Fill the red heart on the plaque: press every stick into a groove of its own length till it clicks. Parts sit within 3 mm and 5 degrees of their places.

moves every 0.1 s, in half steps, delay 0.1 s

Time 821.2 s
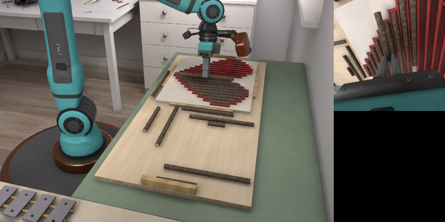C532 R533631536495598482528518594012

R510518601
R507520575
R503518545500502500500
R501514523
R500510508
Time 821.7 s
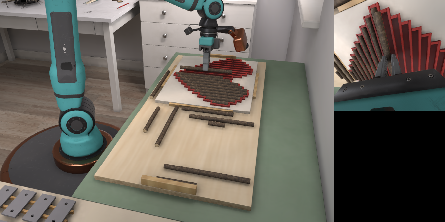C532 R535635553495598481528520594012

R499506502500500500500
hold
hold
hold
hold
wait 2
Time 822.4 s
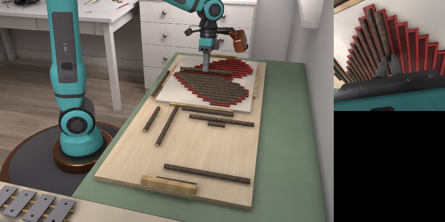C532 R535636553495598481528520594012

R499498498
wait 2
R500506500
R500512500
R498516499
R498514499
hold
R498502499500500500510
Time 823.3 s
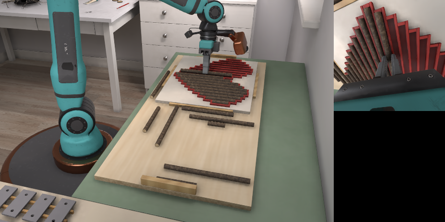C532 R535639553494598481528520594012

R498502499500500500506
R498498499
R499486502
R501474504
R501472504
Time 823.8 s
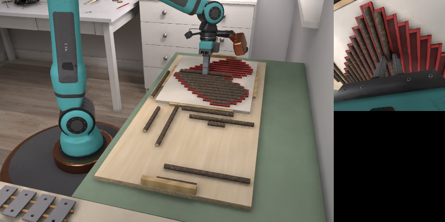C532 R535638553494598481528520594018

R499478504
R499488502
R498496499500500500482
R499504498
R497510497
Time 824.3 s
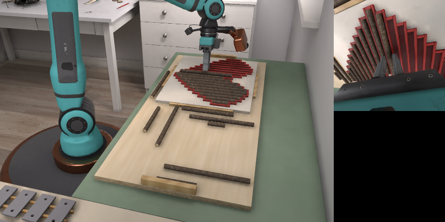C532 R535635554494598481528520594018

R497520495
R497526495
R498526493
R497520495
R497518495
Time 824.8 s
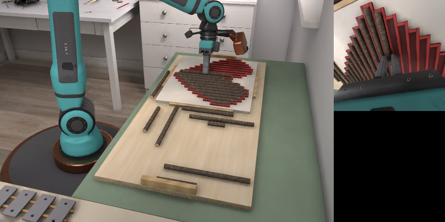C532 R535638553494598481528520594012

hold
hold
hold
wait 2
R497506497498500499510
R497502497498500499504
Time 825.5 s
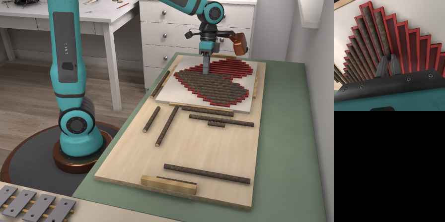C532 R535639553495598481528519594017

hold
R499500498
R498492499
R499486502
R499482502
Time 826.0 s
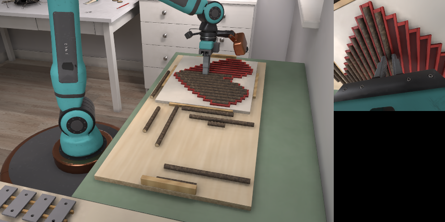C532 R535639553495598481528520594016

R499482504
hold
hold
hold
R498498499500500500484
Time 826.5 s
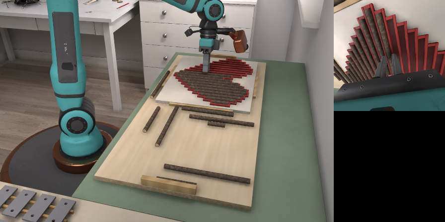C532 R535637554495598481528520594016

hold
hold
hold
R499502498
R499508498
R499514496
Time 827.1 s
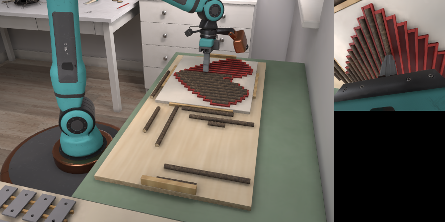C532 R535637554495598481528520594000

R497520495
R497518495
R497520495
R497520495
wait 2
R497514495
R497506495
R495494494500498500500
R492480493500494500518
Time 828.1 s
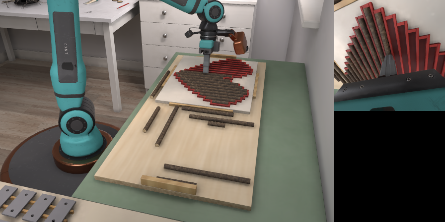C532 R535638553494598481528520594000

R481468488502484501500
R467460484504472501500
R447466476506452502500
R430476469507436504500
R416488460509420505500
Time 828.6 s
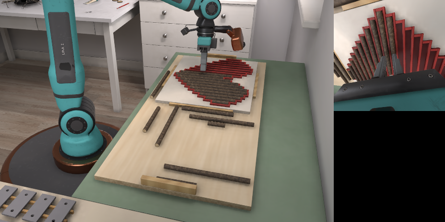C532 R530633551497598482512518598018

R406494457511412505500
R401498454512408508500
R399498455512406508500
R399498455512404508500
R399498455511404505500
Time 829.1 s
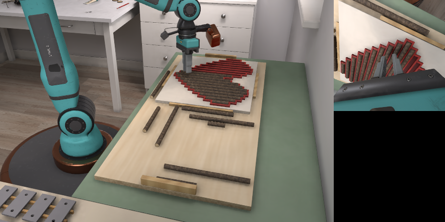C532 R512632542501599489455510589018

R399498455511404505500
R400498458511408505500
R409500462510416507500
R422504468508430507500
R442510477507448506500
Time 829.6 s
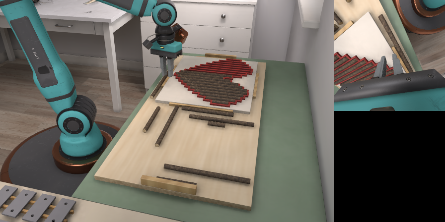C532 R494632534502600497412503547018

R461516484503464503500
R478520491
R489520495
R495518496
R498516499
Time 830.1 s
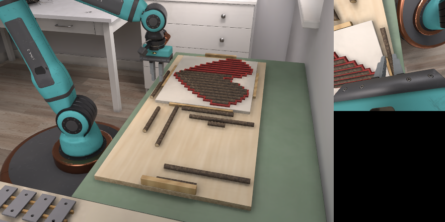C532 R487636532500600500404500528018

R498510499
hold
R498502499
hold
hold
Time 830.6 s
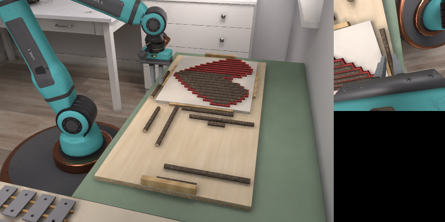C532 R487638532500600500404500528018

hold
R500508500
R500516500
R500524500
R498524499
R498520499
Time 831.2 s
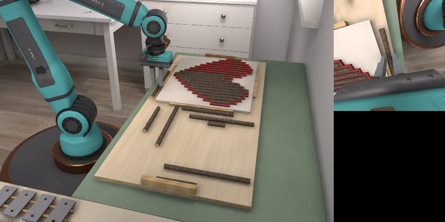C532 R488641532500600500404500528018

R498514499
R498508499
hold
hold
hold
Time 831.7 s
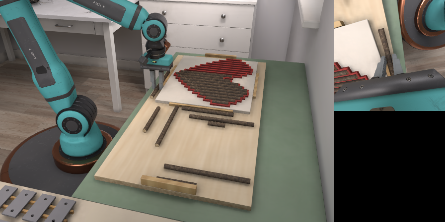C532 R487643532500600500404500528018

R498498499500498500482
hold
hold
R500498500500500500500
hold
hold
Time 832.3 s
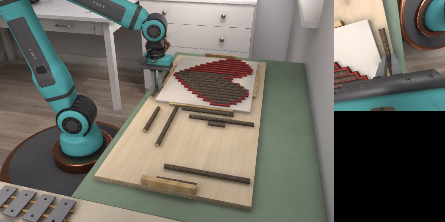C532 R487643532500600500404500528012

hold
R498490501
R498478501
R498462501
R500450500500502500500
R508444507500512500500
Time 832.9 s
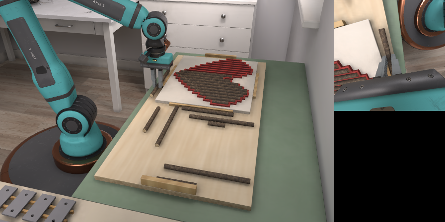C532 R488640532500600500404500528012

R521446513499524498500
R541456525495542496500
R559472534493556496500
R576484546491572495500
R587494551489582495500
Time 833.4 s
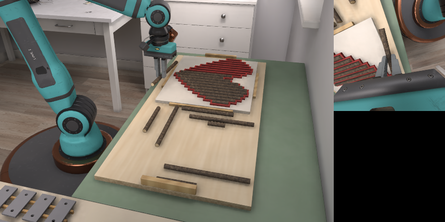C532 R494632535501600497413502548012

R592496555490590493500
R594498557490592493500
R594498557488594490500
R594498557488594490500
R594500557488594492500
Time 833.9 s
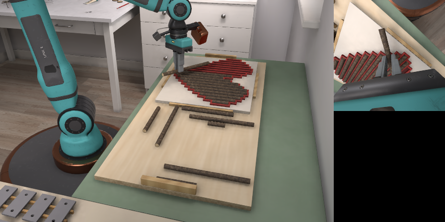C532 R510631545500599490449509586012

R592502557490592493500
R586508555490588493500
R577514550490578493500
R561518539492564493500
R544520528495546496500
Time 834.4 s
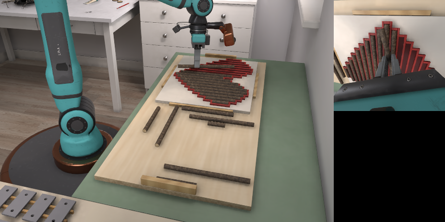C532 R529633556496598482511518598012

R526518516497528497500
R512514508
R503508503
hold
R498502499
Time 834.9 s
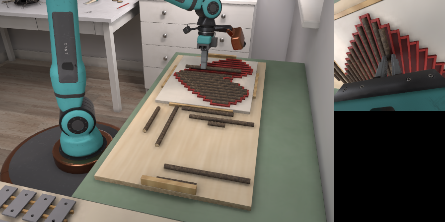C532 R533636559495598481527520594012

hold
hold
hold
hold
R500506500500502500500
R500512500
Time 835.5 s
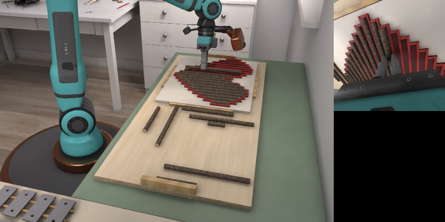C532 R533636559495598481528520594012

R498516499
R498512499
R498506499
R498502499500500500510
R498502499500500500506
hold
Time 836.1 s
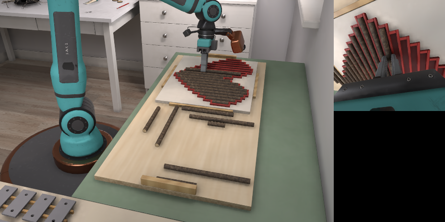C532 R533639559494598481528520594012

hold
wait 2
R499498498
R499486498
R501474498
R509470497
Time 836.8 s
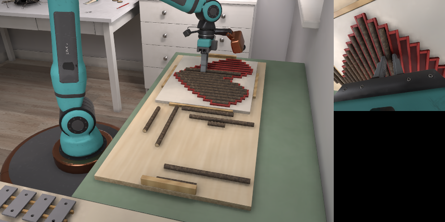C532 R534638559494598481528520594018

R520474496
R538484491
R550494488500500500482
R545496488
R529500492
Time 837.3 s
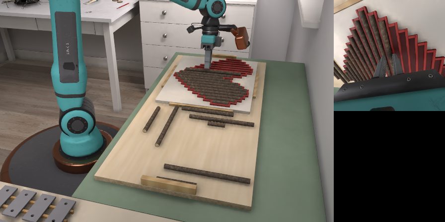C532 R539635558494598481528520594000

R514504496
R503512497
R499522496
R498528493
R498526493
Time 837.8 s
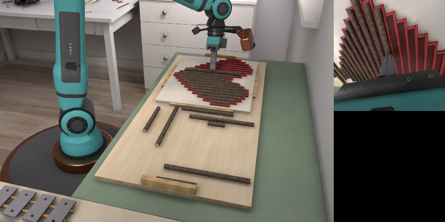C532 R542637557494598481528520594000

R498524493
hold
R497520495
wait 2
R497514495
R498506493
R496494493
R493480488500504500522
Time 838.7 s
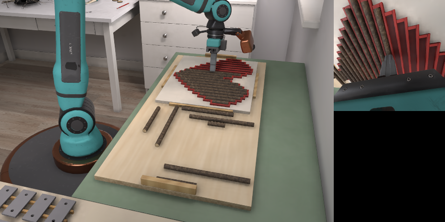C532 R542638557494598481528520594000

R485468473501512498500
R476460455501522496500
R462466430502534494500
R451476406502546494500
R440488386504558493500
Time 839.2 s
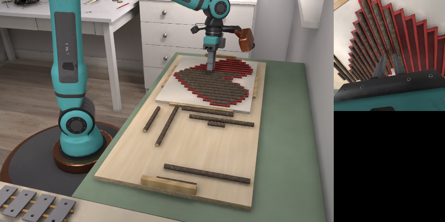C532 R538633547494598483542518589022

R433494376504564493500
R429496368505568491500
R427498366504568493500
R427498366503570490500
R429498366502570492500
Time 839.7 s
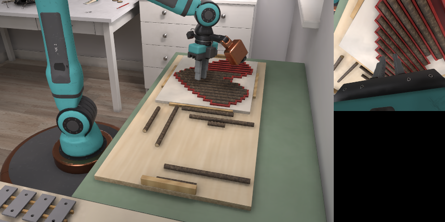C532 R525632523493599490577512563022

R429498366502570492500
R430498364502568492500
R430498364503568490500
R430500364503568490500
R430500364503570490500
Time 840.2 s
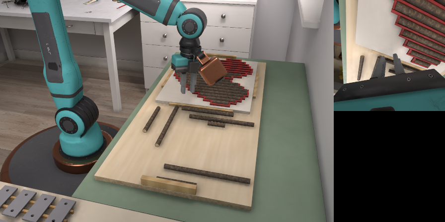C532 R511632497495600496597506522022

R431504367504568493500
R433510374504564495500
R440514386502558494500
R452518409501546496500
R464520431499534496500
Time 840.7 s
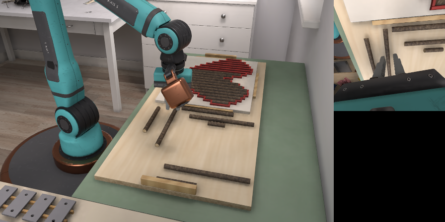C532 R500634474499600500598501481022

R479520458501520498500
R489516480
R494510492
R498506499498502499500
R498502499
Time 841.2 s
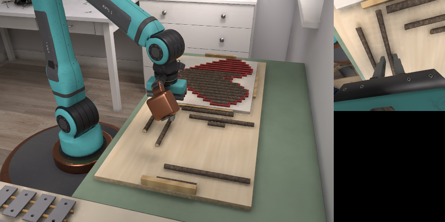C532 R497638469500600501596500472022

hold
hold
R499508502
R499516502
R499524504
R499524502
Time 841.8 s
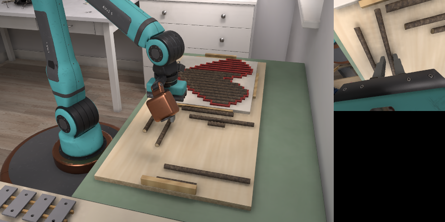C532 R497639469500600500596500472022

R499520502
R499514502
hold
hold
hold
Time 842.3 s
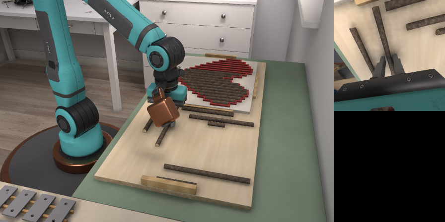C532 R497643469500600500596500472022

R498498499500500500478
hold
hold
hold
hold
hold
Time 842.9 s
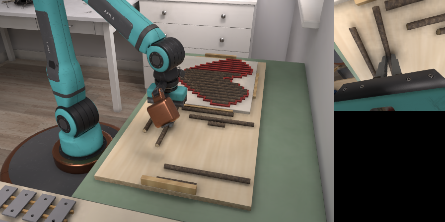C532 R497643469500600500596500472012

hold
hold
R499498504
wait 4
R498488501
R499478502
R503462509500496500500
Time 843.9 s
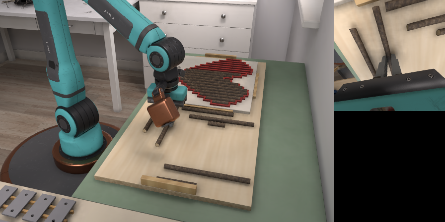C532 R497642469500600500596500472012

R508450521499490502500
R520442544499478504500
R532444568497468503500
R547456593496456505500
R558470613496446505500
